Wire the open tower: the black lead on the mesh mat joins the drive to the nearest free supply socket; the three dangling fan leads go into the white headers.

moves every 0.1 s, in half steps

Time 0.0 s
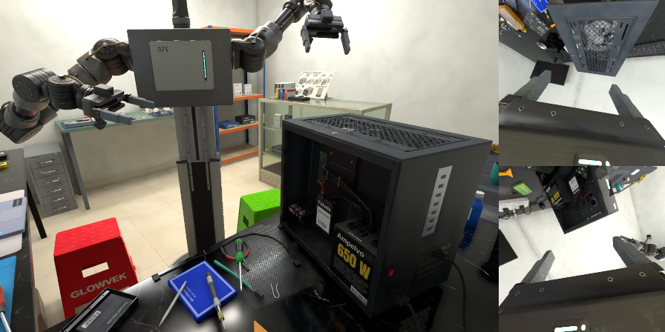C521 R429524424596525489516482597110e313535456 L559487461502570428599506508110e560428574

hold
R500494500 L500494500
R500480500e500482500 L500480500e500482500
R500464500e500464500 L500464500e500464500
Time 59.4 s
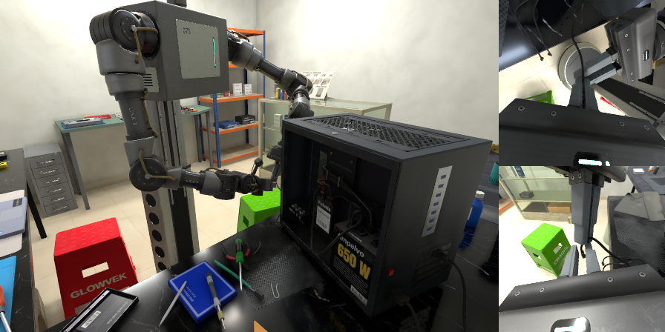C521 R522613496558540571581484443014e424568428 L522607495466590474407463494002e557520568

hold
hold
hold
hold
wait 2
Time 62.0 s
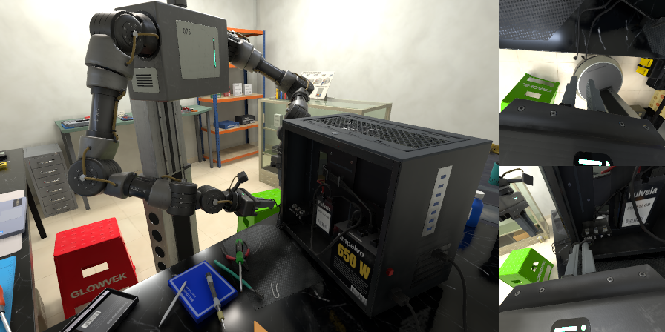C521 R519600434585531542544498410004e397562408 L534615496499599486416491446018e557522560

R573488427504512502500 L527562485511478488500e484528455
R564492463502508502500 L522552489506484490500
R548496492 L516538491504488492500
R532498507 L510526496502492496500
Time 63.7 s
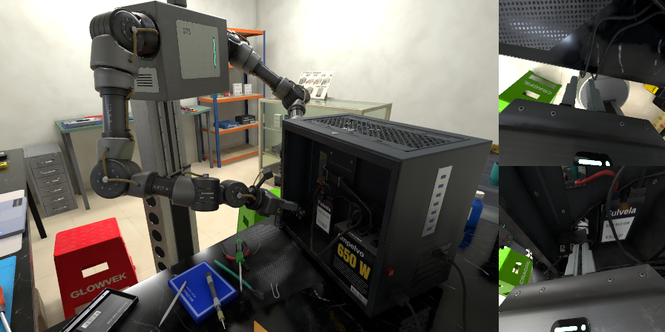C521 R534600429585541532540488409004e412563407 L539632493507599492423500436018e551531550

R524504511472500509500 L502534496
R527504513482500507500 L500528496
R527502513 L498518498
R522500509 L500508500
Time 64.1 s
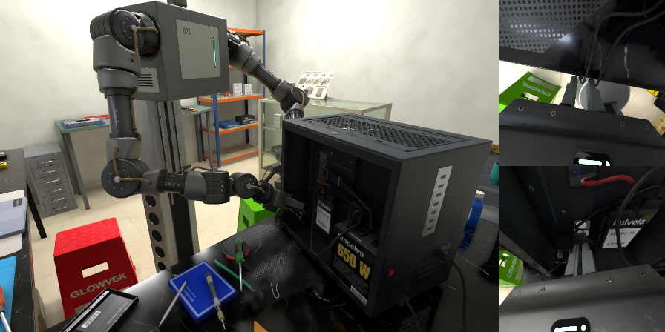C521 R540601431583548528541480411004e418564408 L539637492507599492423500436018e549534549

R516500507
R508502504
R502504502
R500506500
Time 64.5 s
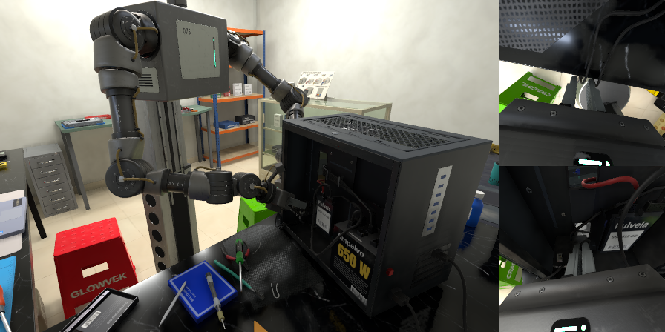C521 R541601432583548528541480411004e420564409 L539637492507599492423500436018e549534550

R500506502
R502504506
R502504510
R504504510
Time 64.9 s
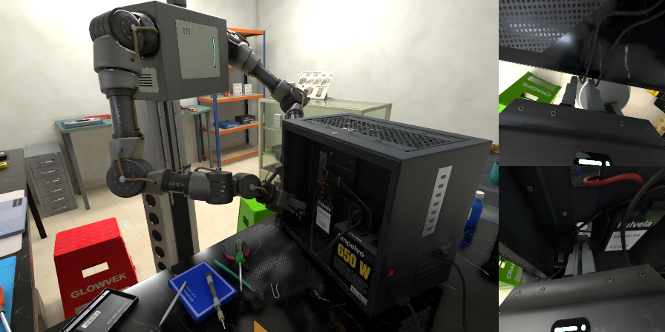C521 R541602433584548527541479411004e420564410 L539637492507599492423500436018e549534550

R504502508502500498500
R502502506514500495500
R498502502526498489500
R496502498535498485500
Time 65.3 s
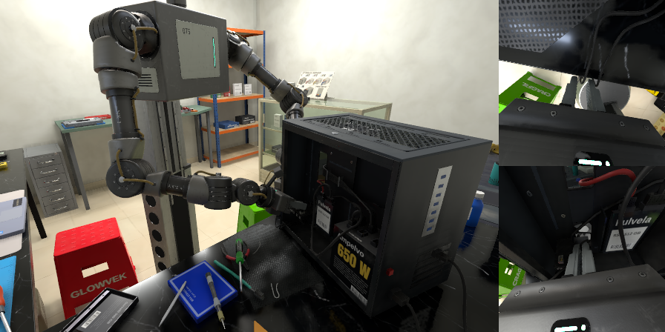C521 R542602433586539533540488409004e420564411 L539637492507599492423500436018e549534549

R496502496535498485500
R496502496526500489500
R498500498514500493500
R498500498506500498500
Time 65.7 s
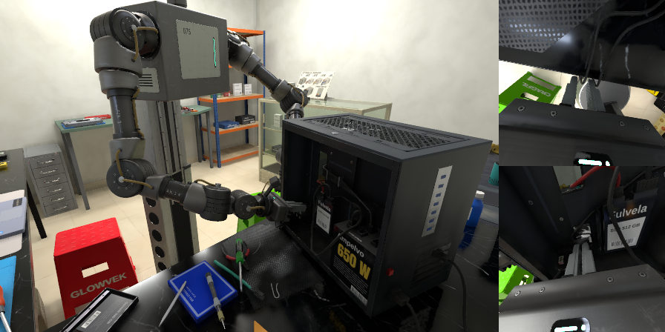C521 R541602432588528538540499408004e420565411 L539637492507599492423500436018e549534550

hold
hold
hold
R498504500
R498510500
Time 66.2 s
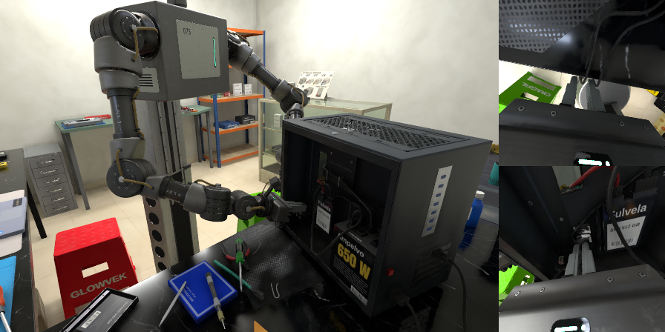C521 R541602432588528538540500408004e420564411 L539637492507599492423500436018e549534550

R498514500
R498518500
R498522500
R498524500
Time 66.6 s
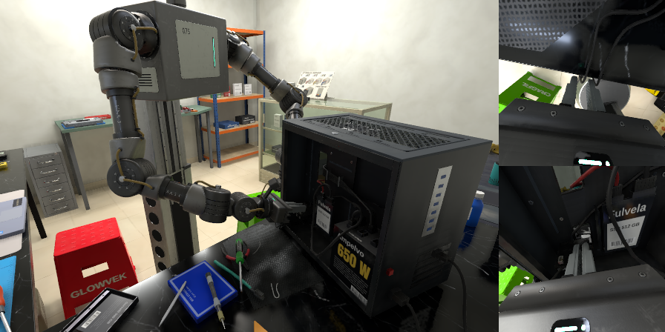C521 R541603432589525538540499408004e421564411 L539637492507599492423500436018e549534550

R498524500
hold
hold
R498518500498500506500 L502502498500500500482
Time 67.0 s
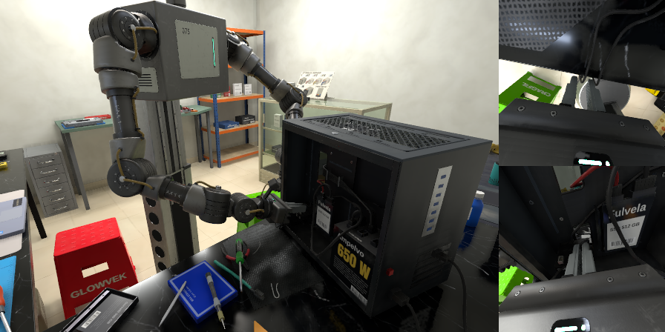C521 R541603432589525538540499408004e421564411 L538637492507599492423500436018e549534550

R498512500500500504500
R498510500500500502500 L502500498
R498506500
R500504500
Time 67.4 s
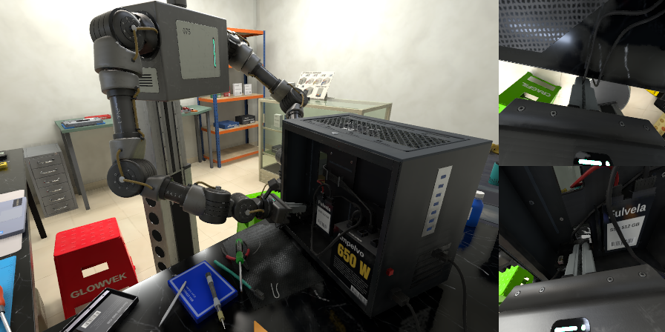C521 R541603432589524538540499408004e420565411 L539637492507599492423500436002e549534550

R500504500500500500510
R498504500500500500507
hold
R500500500
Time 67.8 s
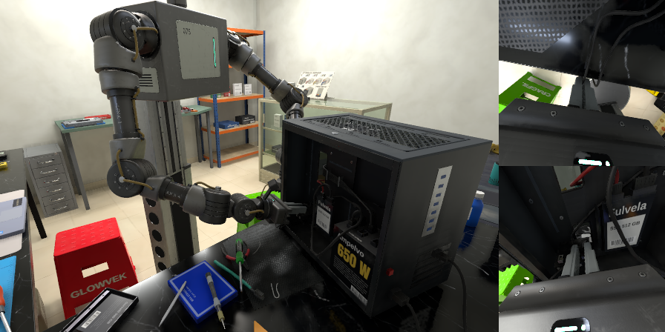C521 R541603432589525539540500408011e420565411 L539637492507599492423500436002e549534550

R498500498 L500498500
R482498491 L498490502
R463496484 L498480504500502500500e512486503
R431492481500498500500 L496462506500506500500
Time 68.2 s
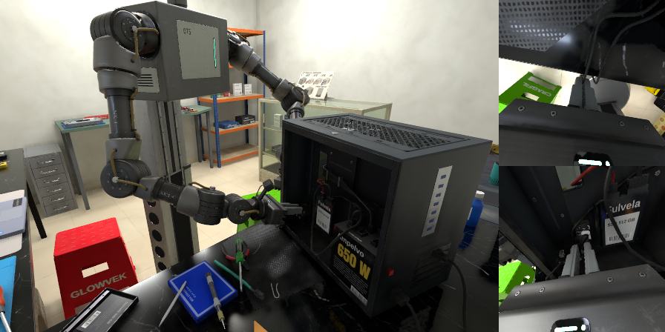C521 R536602430589525538540499408011e417565410 L539634493507599491423500437002e550533550

R407492486500496500503 L494448506500508500500
R403496524498490500500 L490442508500510502500
R413500568498482500500 L488442507500510502500
R432504599500478502500 L480444507500512502500
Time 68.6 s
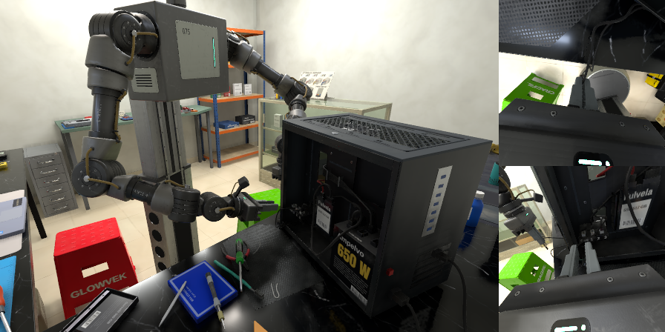C521 R519602434586526544546499411014e400563408 L537623494506599491419499442002e554528553

R443510610500478502500 L476446507500514504500
R457512614498478502500 L464454504498516506500e514476501
R467516619498474502500 L456458500498518506500
R487518618498472502500 L450464502498518508500
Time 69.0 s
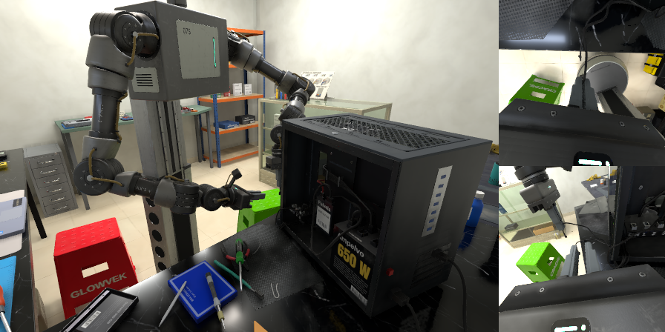C521 R509604458577528557560499420014e397564413 L530613495502599489413496451002e557523553

R507524618498472504500 L450468500496518508500
R527528613498474504500 L462476500496514506500
R535528606498474504500 L474484501498510504500
R531522579498480504500 L486494501
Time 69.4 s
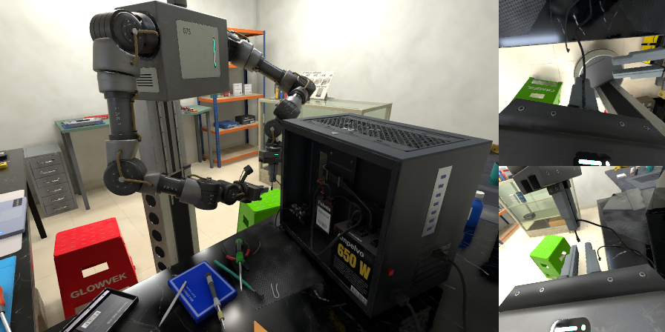C521 R514610484563530572575499434014e411567420 L521607495496599486408491461002e557522553

R522514551500486502500 L494498500500502502500
R509508526500492502500
hold
hold
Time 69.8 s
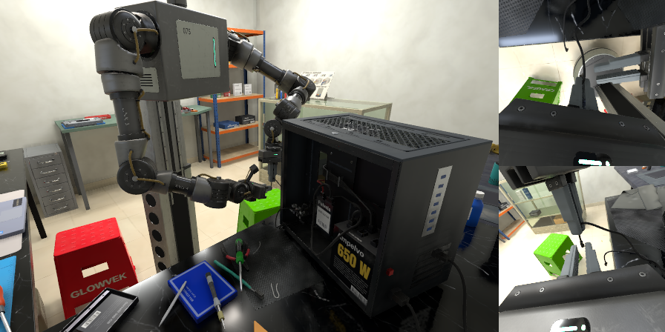C521 R516612489559531575578500438014e419567423 L521607495496599486408491461002e557522553

hold
hold
R506502508492498504500
R511504519484496507500
R519502529484494507500
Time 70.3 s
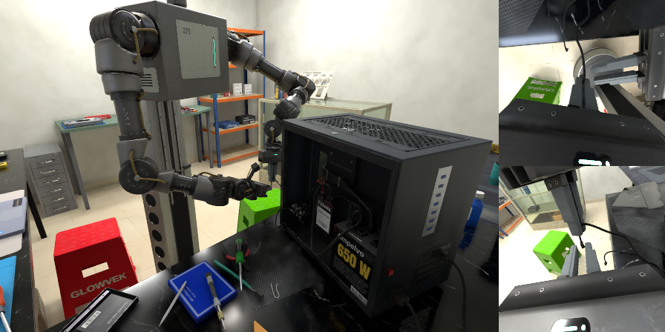C521 R517612491557536574579499439014e420568423 L521607495496599486408491461002e557522553

R523504531488496507500
R517504525492498506500
R509504514
R504502504
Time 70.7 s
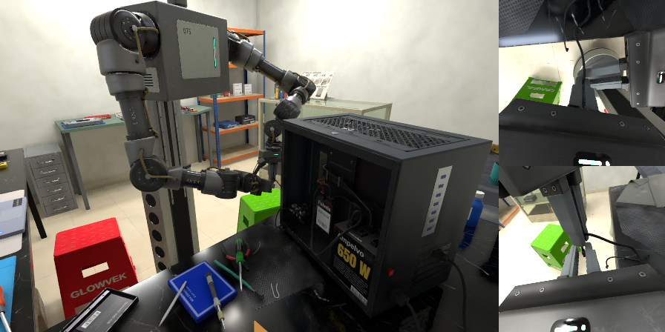C521 R520613496554543572581498441014e425568426 L521608495496599486408491461002e557522553

hold
R500498500
R500498502500500500486
hold
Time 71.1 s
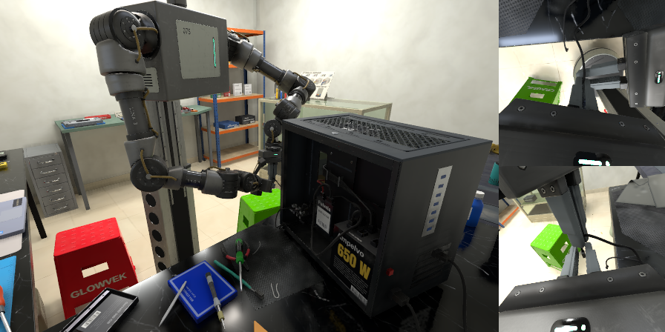C521 R521613496554543572581498441014e426568426 L521607495496599486408491461002e557522553

R500500500
hold
hold
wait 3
L500500500500500500510
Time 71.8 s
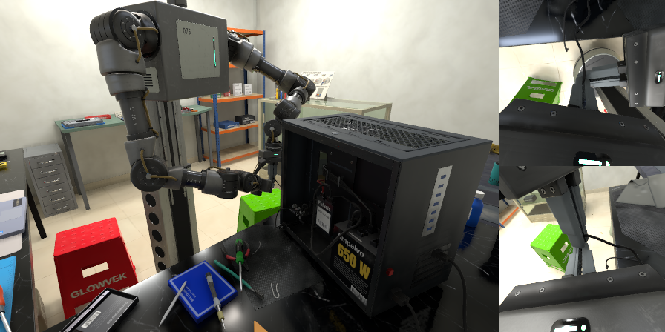C521 R521613496554543572581498441004e426568426 L521608495496599486408491461002e557522553

L500500500500500500507
hold
hold
L498492504
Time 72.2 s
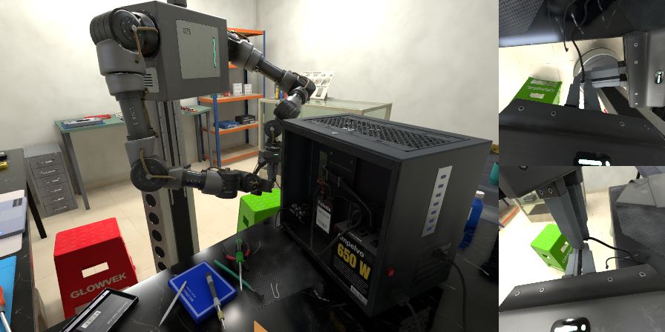C521 R521613496554543572581498441004e426568426 L521607495496599486408491461009e557522553

L496476510
R494498494500502498500 L493464514
R483494479502506498500 L491462516
R466488456502512498500e434504487 L495472512502498500509
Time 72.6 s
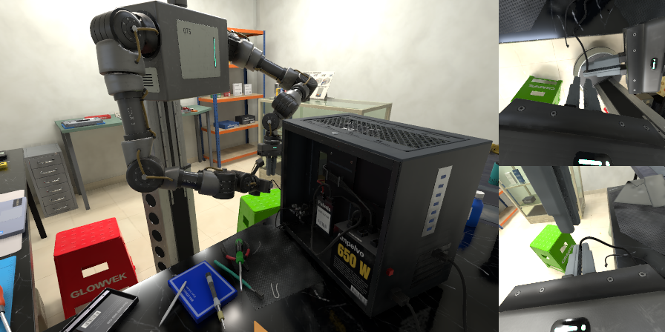C521 R519612493556542571579498439004e423568425 L519601498496599486408491461009e559519554

R447482432504520496500e403500480 L500490504502496498500
R436478417504524496500e385492475 L508508496502492498500
R432476407506526494500 L514520493502488496500
R444476401506528494500 L522532489502482496500
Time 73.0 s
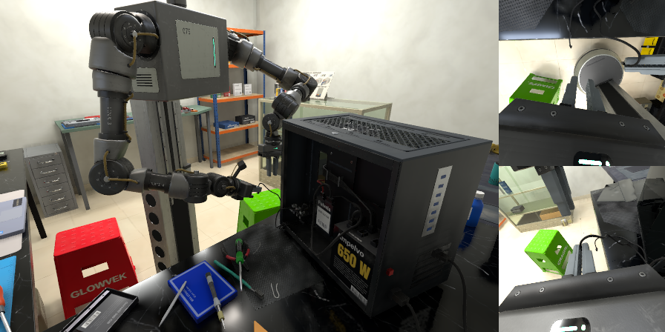C521 R506607475569539562567498426004e402566420 L522603497499599488411493455018e559519553

R465476392506528494500 L529542487504478494500
R493476390504526494500 L531548485504480494500
R521478389504524494500 L529552483502482494500
R547482394504522496500 L527554485502486496500e486522491
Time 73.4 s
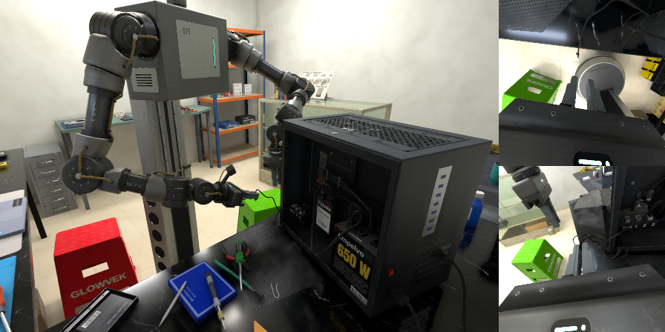C521 R506603453580534549553498415004e390562414 L527613494504599490418498442018e556524551

R564482401504520496500 L525556487500490496500e486520489
R574484407504518498500 L521556487500492498500
R578484413504518498500 L521556487500492498500
R571488435502514498500 L519548487500494498500
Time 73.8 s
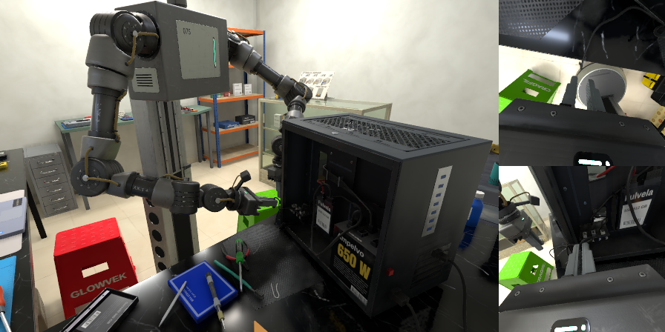C521 R519600436586532541543500410004e399563409 L532623492505599492421499438018e553528549

R559494469 L513540489500494498500
R544496496 L510530492
R530498507500502500500 L506520496
R516500509 L502510498
